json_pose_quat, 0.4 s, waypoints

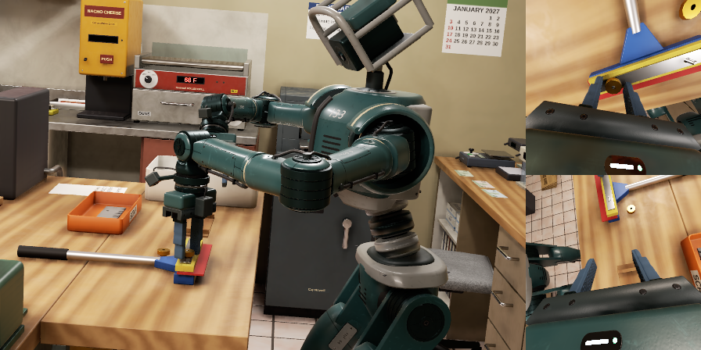R 371 -119 137, 11 65 -75, 99 -16 0, 64. L 436 206 57, 0 0 -100, -67 -74 0, 37. Base. Camera 565 1830 518, -16 -97 -18, -99 15 7
{"right": {"position": [0.371, -0.119, 0.137], "rotation": [0.230, -0.714, -0.604, -0.268], "gripper": 0.064}, "left": {"position": [0.436, 0.206, 0.057], "rotation": [0.000, 0.933, -0.360, 0.000], "gripper": 0.037}, "base": [0.000, 0.000, 0.000]}

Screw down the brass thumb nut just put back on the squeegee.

{"left": {"position": [0.436, 0.205, 0.057], "rotation": [0.000, 0.996, 0.094, 0.000]}}
